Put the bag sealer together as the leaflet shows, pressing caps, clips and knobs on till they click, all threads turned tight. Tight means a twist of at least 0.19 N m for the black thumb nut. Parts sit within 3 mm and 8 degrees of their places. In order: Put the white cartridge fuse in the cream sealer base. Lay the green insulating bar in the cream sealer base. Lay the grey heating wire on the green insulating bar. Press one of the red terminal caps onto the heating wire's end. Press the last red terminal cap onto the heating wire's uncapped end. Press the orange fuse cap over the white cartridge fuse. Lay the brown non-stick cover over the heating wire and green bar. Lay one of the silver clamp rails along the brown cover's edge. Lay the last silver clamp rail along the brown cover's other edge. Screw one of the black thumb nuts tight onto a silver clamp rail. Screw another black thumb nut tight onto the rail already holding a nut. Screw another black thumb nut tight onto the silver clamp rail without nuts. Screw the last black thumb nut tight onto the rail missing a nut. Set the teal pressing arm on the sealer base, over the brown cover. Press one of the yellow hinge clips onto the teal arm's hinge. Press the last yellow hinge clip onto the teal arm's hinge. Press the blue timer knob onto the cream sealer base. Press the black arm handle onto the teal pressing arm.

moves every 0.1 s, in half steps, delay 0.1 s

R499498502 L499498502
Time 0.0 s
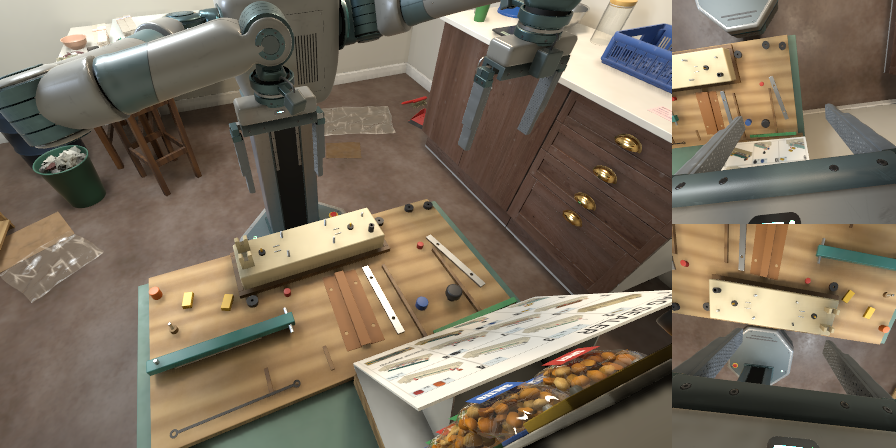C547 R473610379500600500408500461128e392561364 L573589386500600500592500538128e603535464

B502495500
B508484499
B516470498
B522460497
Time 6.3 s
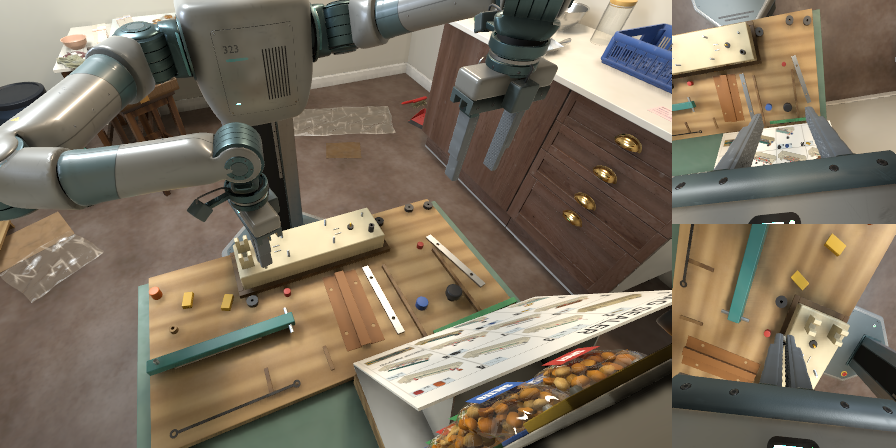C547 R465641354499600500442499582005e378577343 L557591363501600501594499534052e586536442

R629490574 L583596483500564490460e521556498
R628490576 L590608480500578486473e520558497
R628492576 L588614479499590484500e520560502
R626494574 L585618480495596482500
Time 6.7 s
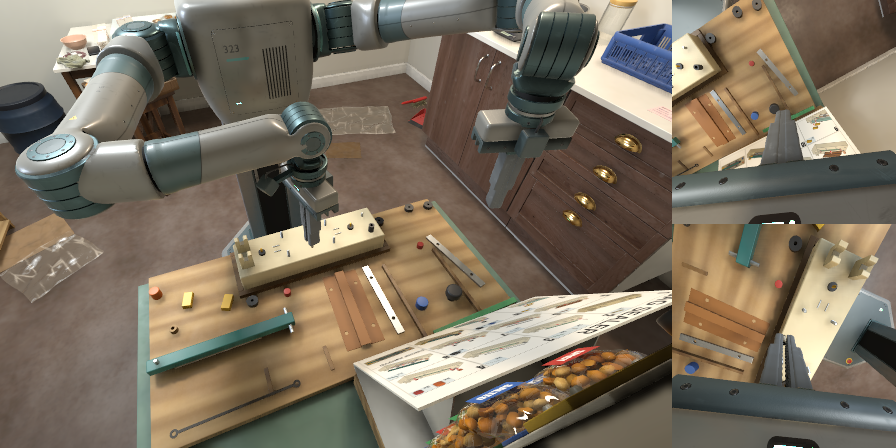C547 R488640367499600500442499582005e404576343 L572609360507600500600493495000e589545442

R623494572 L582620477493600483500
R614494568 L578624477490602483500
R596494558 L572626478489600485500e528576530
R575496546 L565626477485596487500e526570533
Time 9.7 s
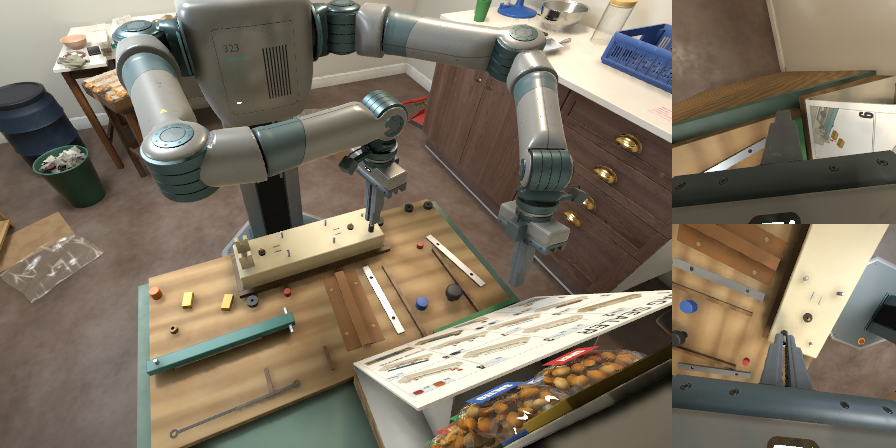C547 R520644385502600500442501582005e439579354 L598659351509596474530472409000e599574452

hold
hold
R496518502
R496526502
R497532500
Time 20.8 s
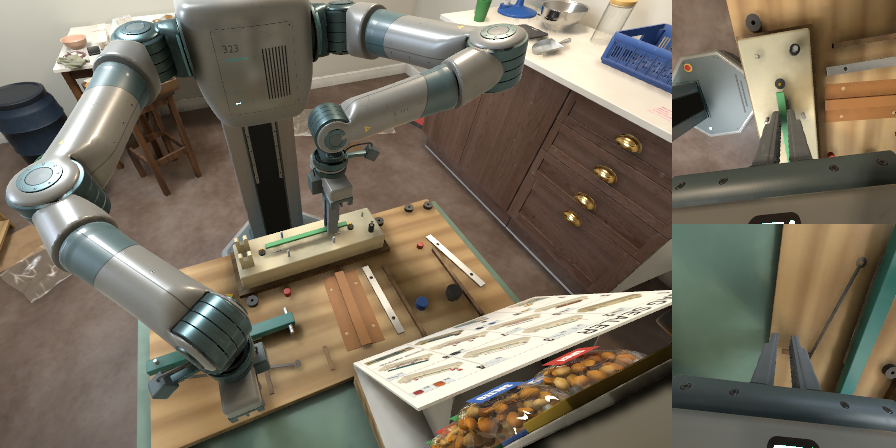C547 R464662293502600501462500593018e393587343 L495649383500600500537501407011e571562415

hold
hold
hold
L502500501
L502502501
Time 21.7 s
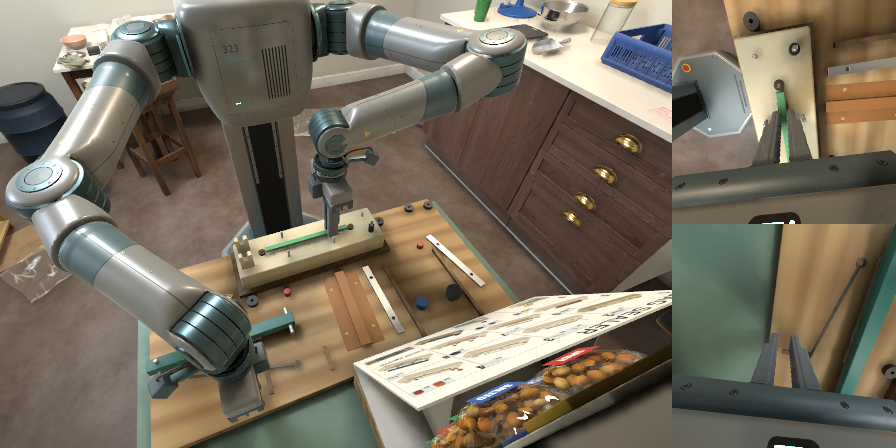C547 R464662293502600501462500593018e393587343 L495652383500600500537501407011e572564414

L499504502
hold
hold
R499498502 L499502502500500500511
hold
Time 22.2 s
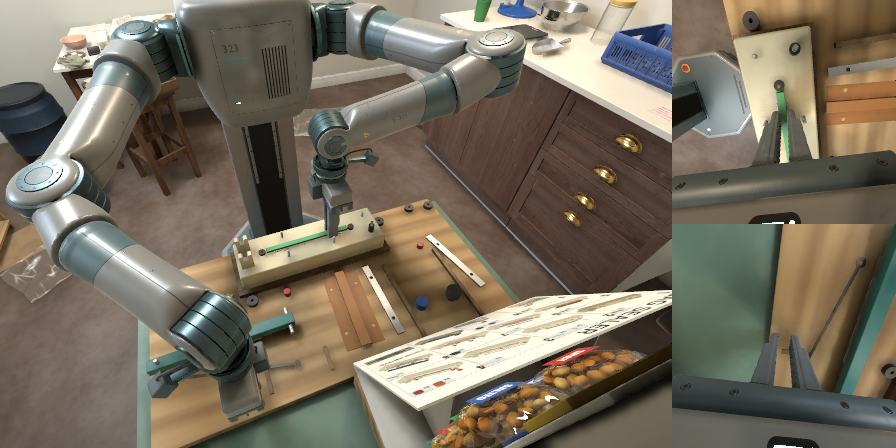C547 R464662293502600501462500593018e393587343 L495652383500600500537500407011e571565414

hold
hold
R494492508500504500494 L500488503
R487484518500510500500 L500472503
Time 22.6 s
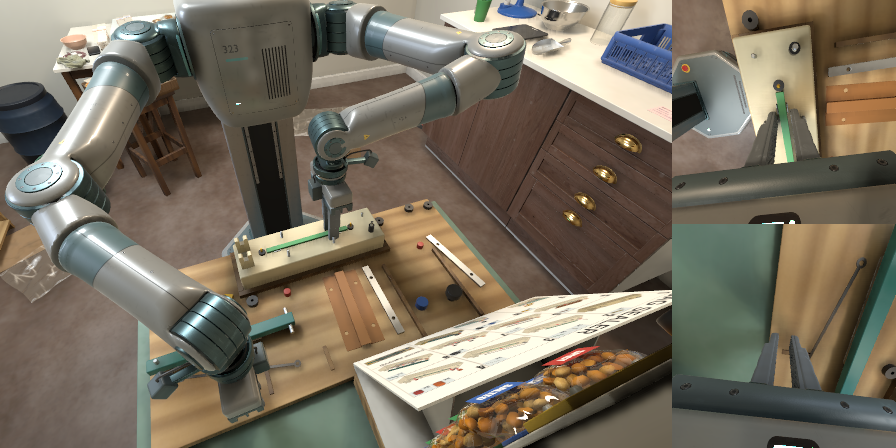C547 R464662293502600501462500593018e393587343 L495653383500600500537500407022e571565414

R471482538500520500500 L500452503
R450488560500534500500 L500436503
R444502568500538500500 L518438503500500500508
R454516555501530498500 L549454503
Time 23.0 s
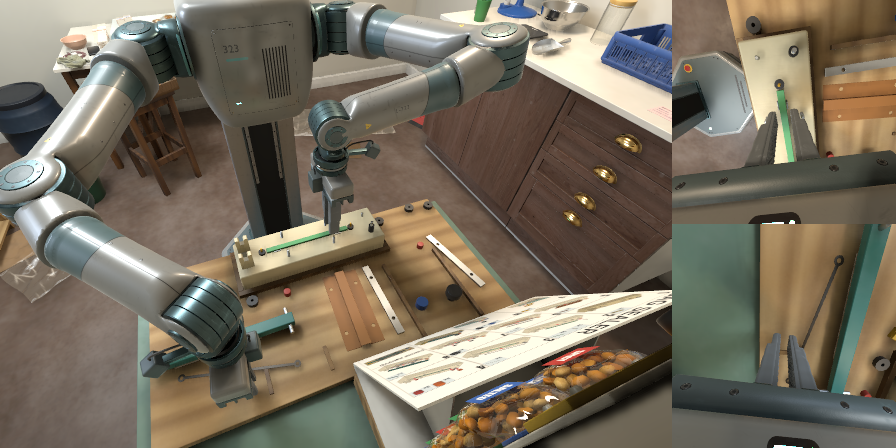C547 R459660299502600500473500596012e385586343 L496646383500600500537500407022e572561415

R473520535501518498500 L588476504500502500500e560486564
Re489504502 L624490505
L646500505
L653510505500502500500
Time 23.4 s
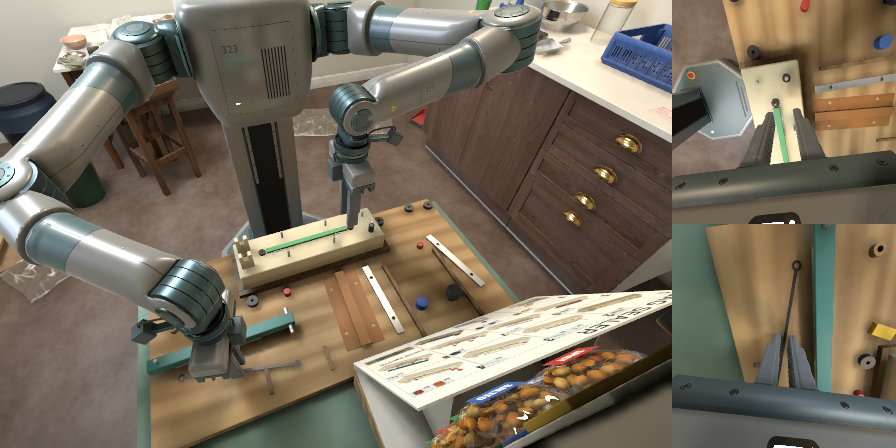C547 R453663306503600500487501599012e375588344 L509640383500600500536500407030e581557425

R499498504 L652522507
L649532505
L634550504500502497500
L608574503e531544554
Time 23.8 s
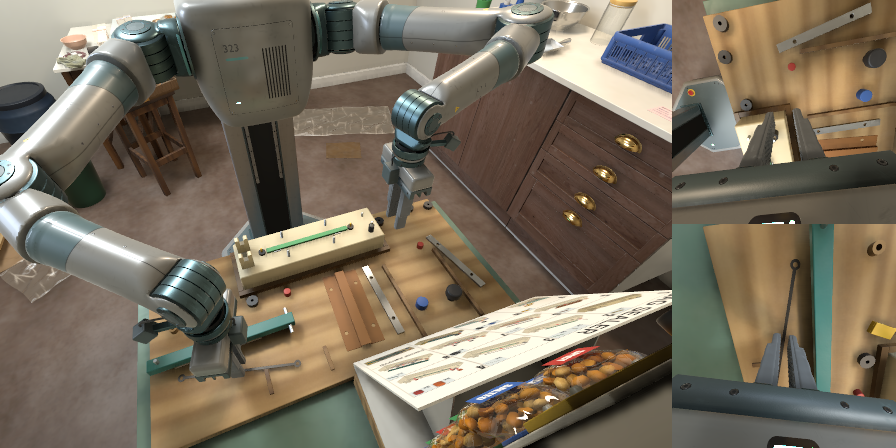C547 R453663306503600500487500599012e375587344 L536644384499600500535501406030e594562444

L573582505e516540529
L536572501
L512546501
L500522500
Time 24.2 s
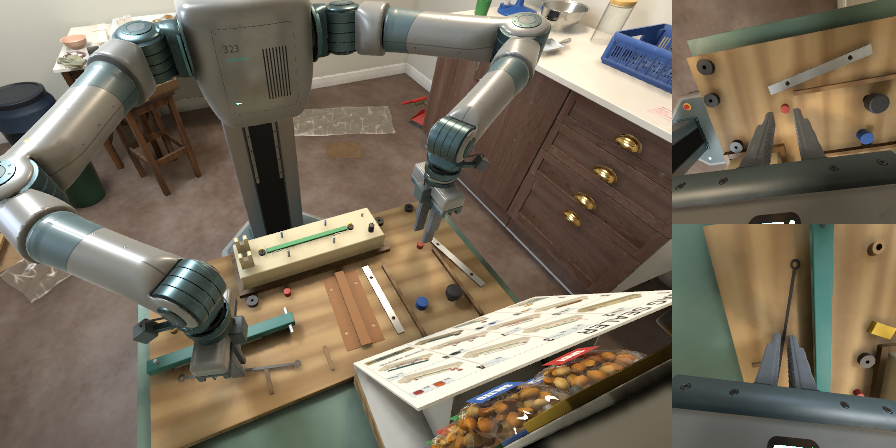C547 R453663306503600500487500599012e375588344 L552657384499600500535501406030e599569452

hold
hold
hold
R499506502
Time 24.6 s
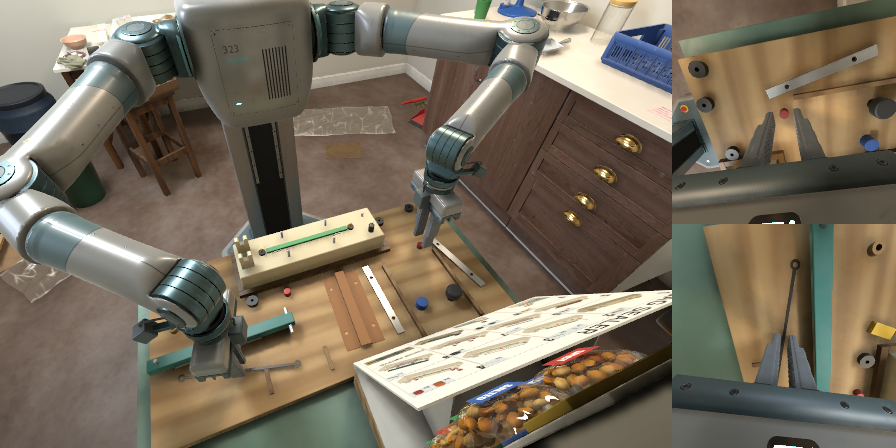C547 R453663306503600500487500599012e375588344 L552660384500600500535500406030e599570452

R500516500
R499520502
R499520502
R499512502
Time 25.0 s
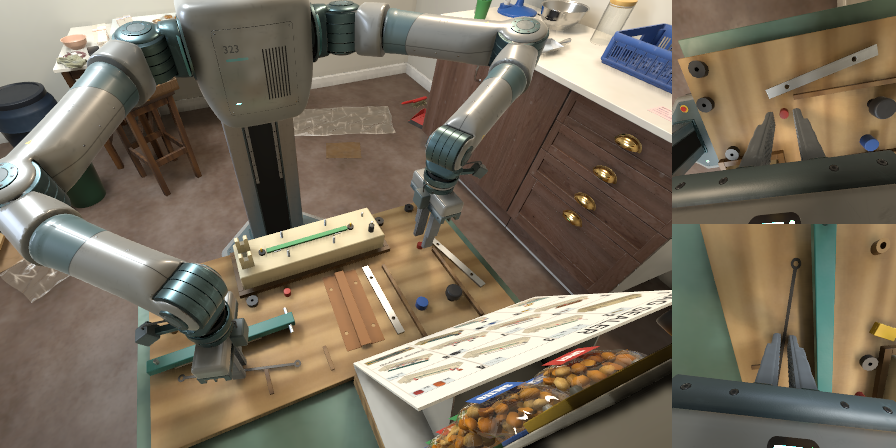C547 R453665306503600500487500599012e375589344 L552660384500600500535500406030e599570452

hold
R499502502500500500497
hold
R499502502500500500497
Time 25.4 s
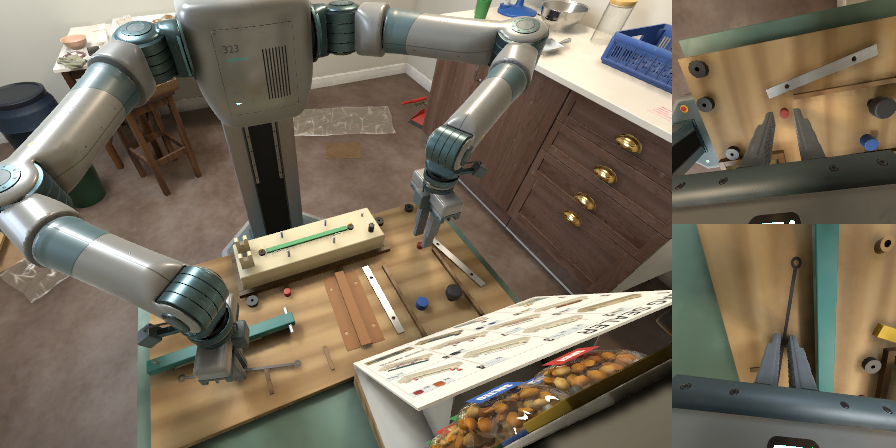C547 R453667306503600500487500599008e376590344 L552660384500600500535500406030e599570452

hold
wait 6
R499484502
R499464504
R507428517500498500500
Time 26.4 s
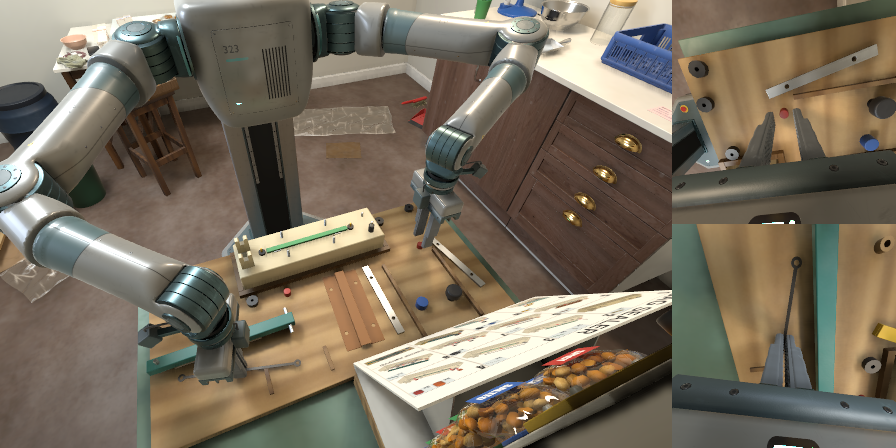C547 R453667306502600500487500599004e376589344 L552660384500600500535500406030e599570451

R516404540500496500500
R528400574500494500500
R538412603499490502500
R547432621500488503500
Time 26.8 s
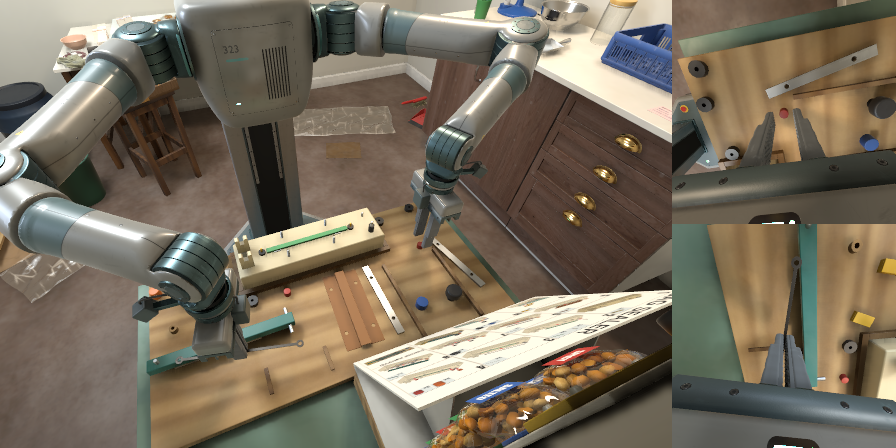C547 R456652312503600500485500599004e375582343 L552660384500600500535500406030e599570452

R550446631500486503500
R551460636502486501500
R553468640502486501500e552484495
R554474641502486501500e567484496
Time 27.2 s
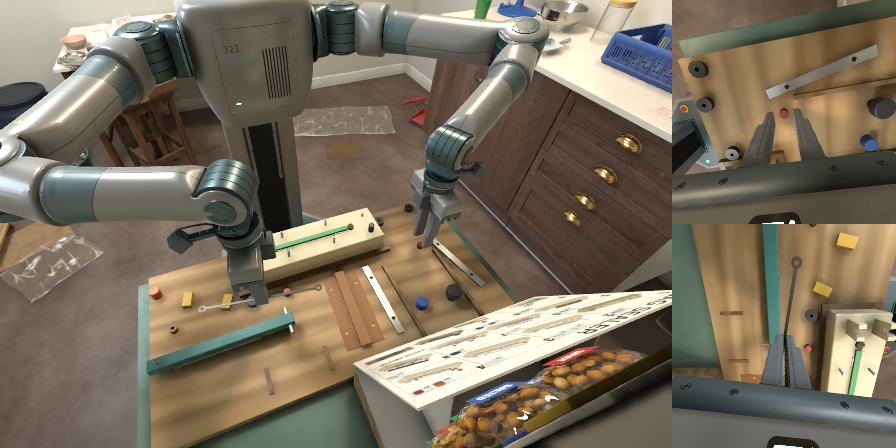C547 R465642334501600499477501597004e379578342 L552660384500600500535500406030e599570452

R554480641502486501500e576484497
R554486641502486501500
R552488637502486501500
R543496619502488501500
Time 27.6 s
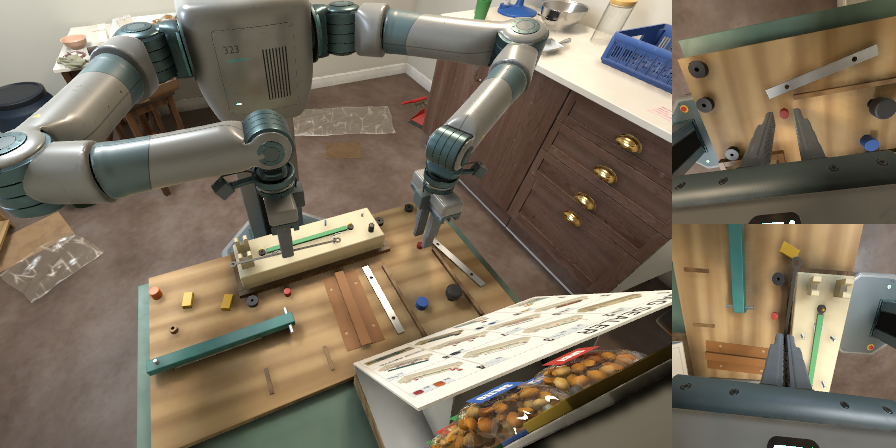C547 R475638359501600499469501595004e391574342 L552660384500600500535500406030e599570452

R533504592502490501500
R518526554
R507544525
R498548506
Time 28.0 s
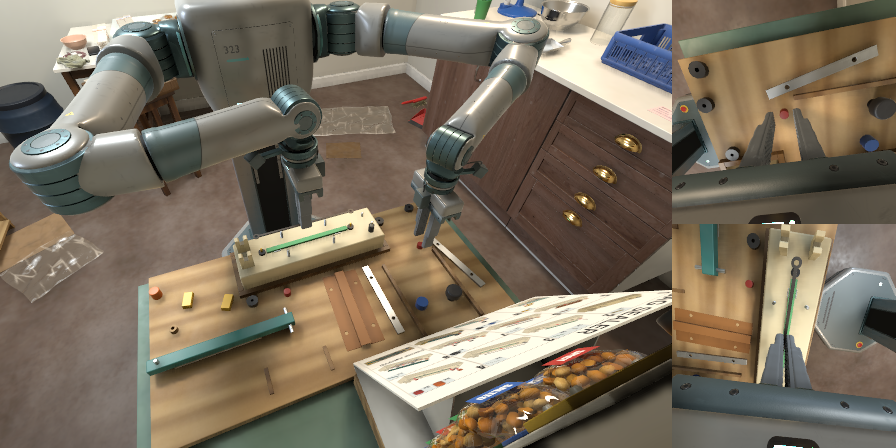C547 R482639377500600499463501593004e404575343 L552660384500600500535500406030e599570451

R497536500
R497524500
R499516502
R499512502
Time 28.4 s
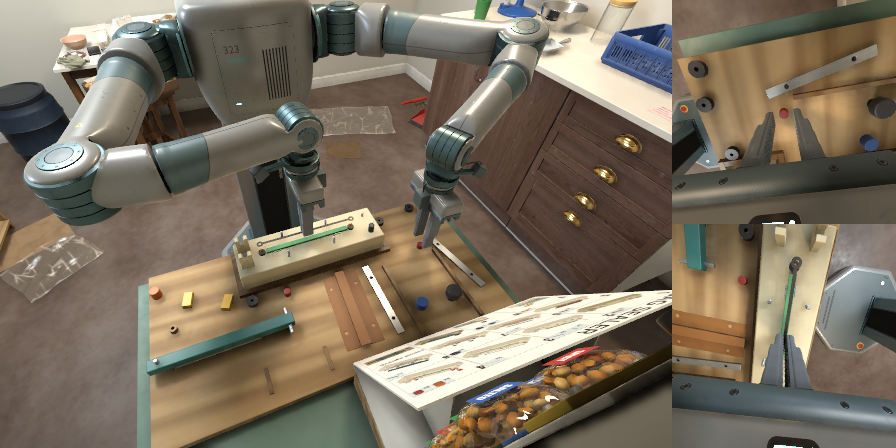C547 R482646377500600500463500593004e404580343 L552660384500600500535500406030e599570451

R497510500
R497506500
hold
hold
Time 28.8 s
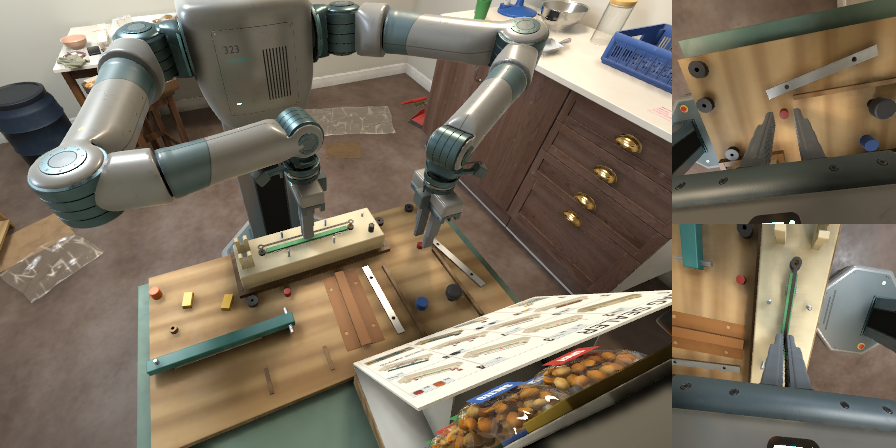C547 R482648377500600500463500593004e404581343 L552660384500600500535500406030e599570452

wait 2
R497502500
R497506500
R497510500
R499512502
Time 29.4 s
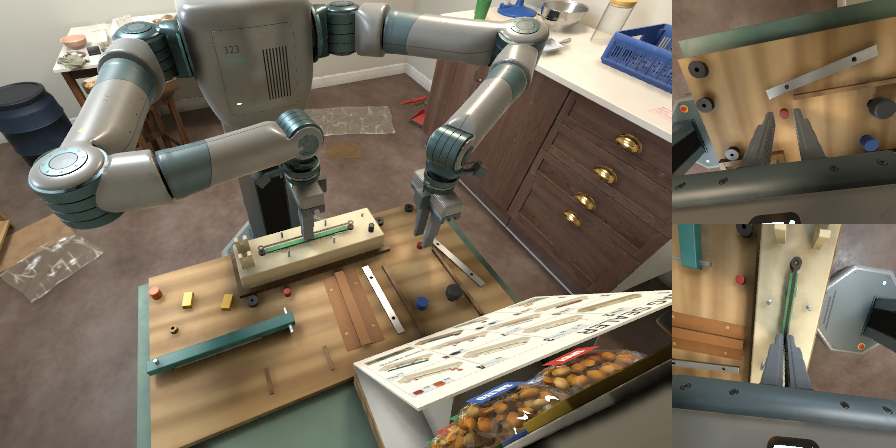C547 R482649377500600500463500593004e404582343 L552660384500600500535500406030e599570452

R499512502
hold
hold
hold
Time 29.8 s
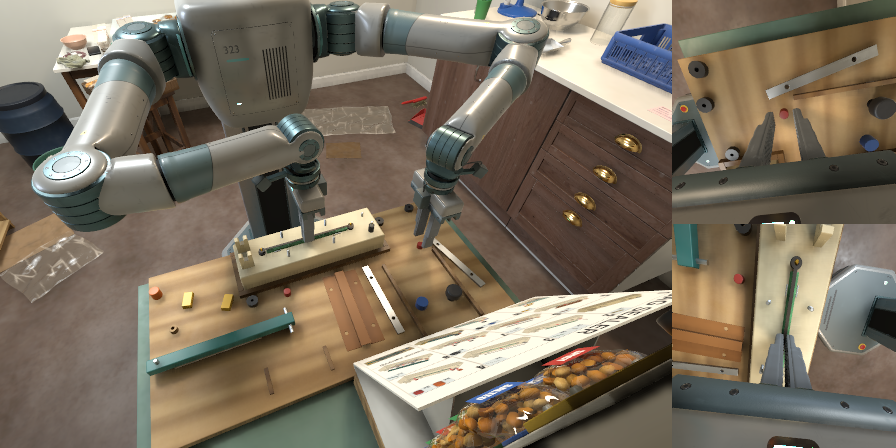C547 R482651377500600500463500593004e404583343 L552660384500600500535500406030e599570452

R496498502500500500512
hold
hold
hold
R497496500500500500514
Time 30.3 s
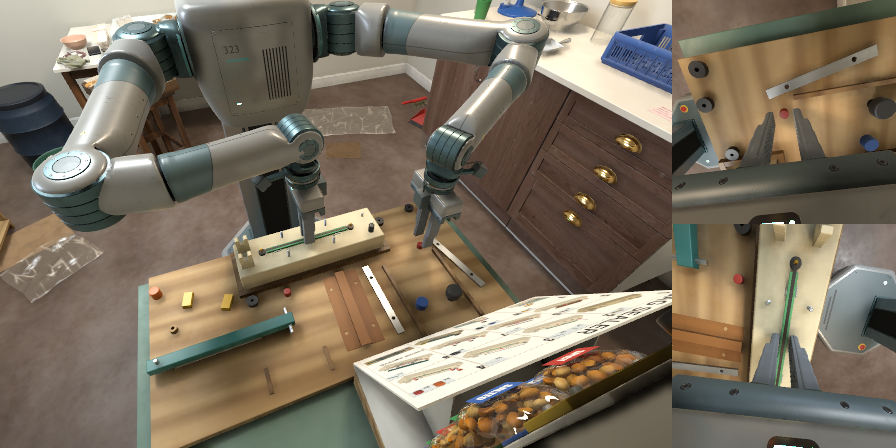C547 R482651377500600500463500593016e404583343 L552660384500600500535500406030e599570452

R499484502
R497468500
R498456496498494499500
R494452488498482499500
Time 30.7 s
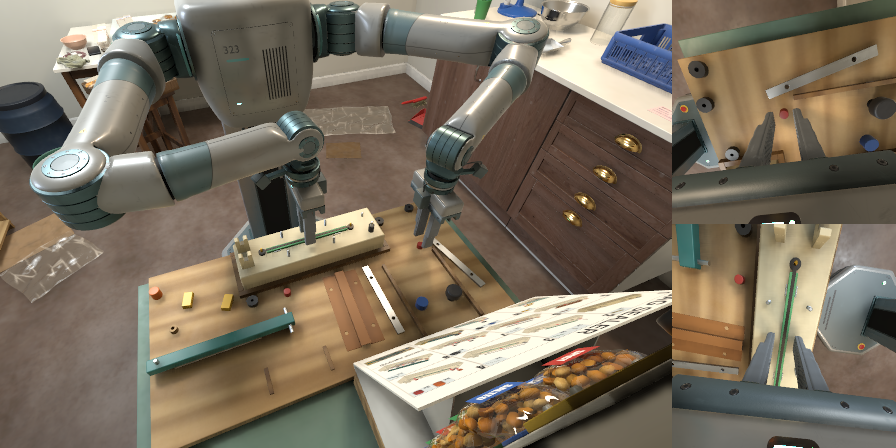C547 R482649377500600500463500593030e404582343 L552660384500600500535500406030e599570452

R484462467500456500500
R476476444500428500500
R470492428502406501500
R468504421500396500500
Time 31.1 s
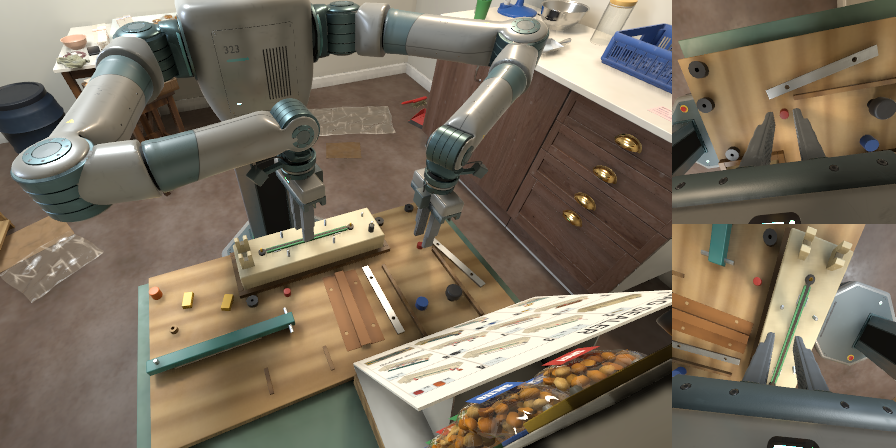C547 R480642372500600499442500582030e400577343 L552660384500600500535500406030e599570451

R467516418500392500500
R467528418500392500500e450510499
R470546428500402500500
R474568440500420500500
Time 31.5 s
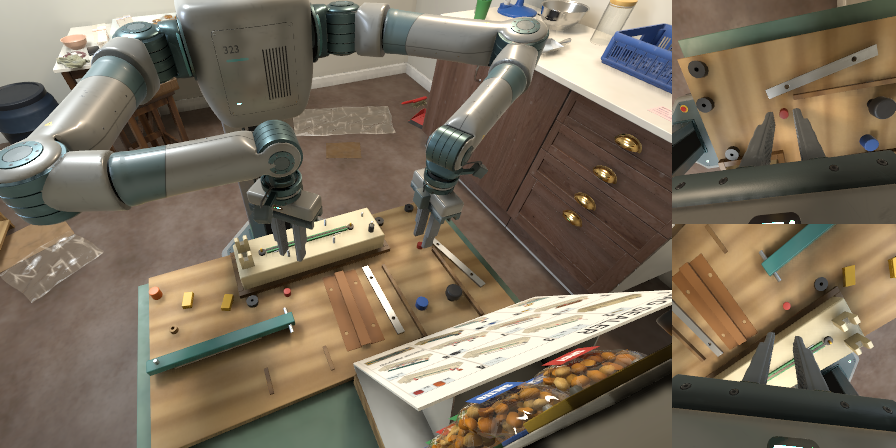C547 R475645357500600500404500529030e391579342 L552660384500600500535500406030e599570452

R482576460498448499500
R491566481497474500500
R496540495
R499518502
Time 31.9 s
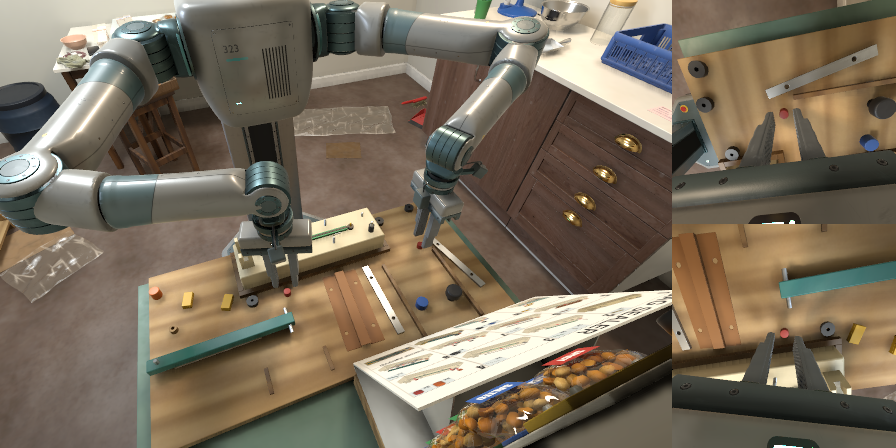C547 R471657349500600500400500492030e386585342 L552660384500600500535500406030e599570451

hold
hold
hold
R499514502
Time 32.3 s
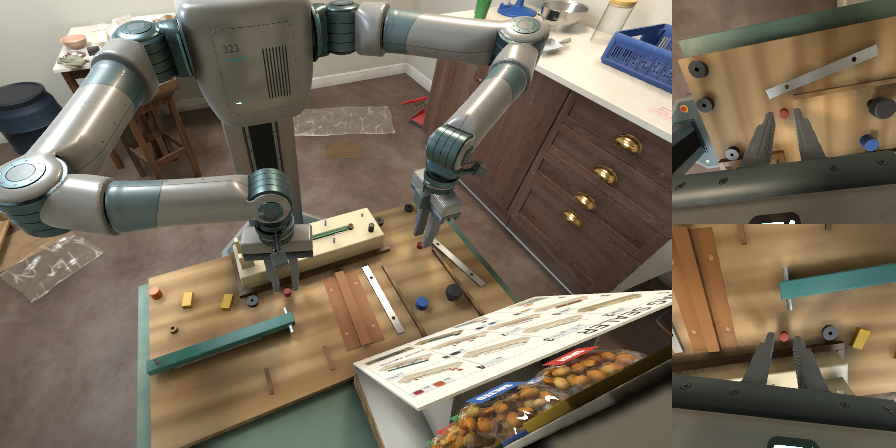C547 R471660349500600500400500491030e387586343 L552660384500600500535500406030e599570451

R499528502
R499534502
R497530500
hold
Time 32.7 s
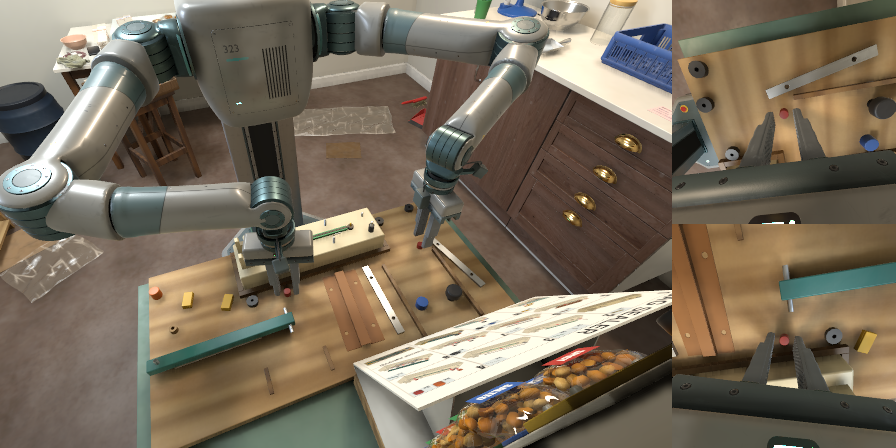C547 R471664349500600500400500491030e387588343 L552660384500600500535500406030e599570451

hold
R499500502
R499500502500500500470
hold
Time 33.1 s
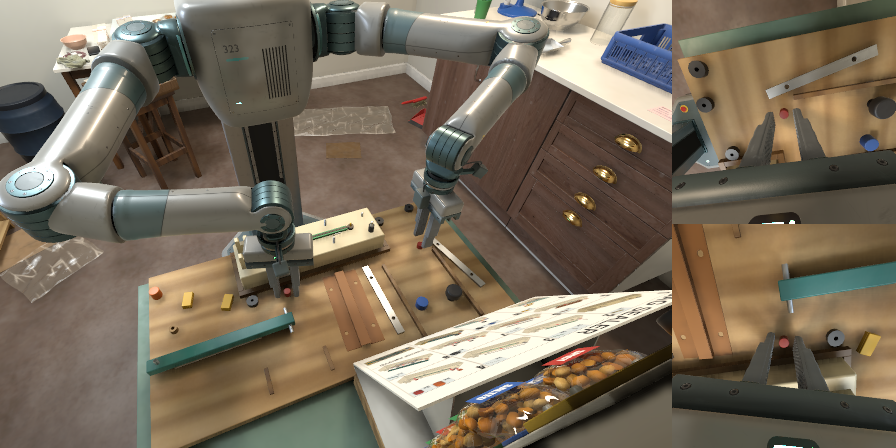C547 R471666349500600500400500491030e387590343 L552660384500600500535500406030e599570451

hold
hold
R499496502
R499484502
R499464502
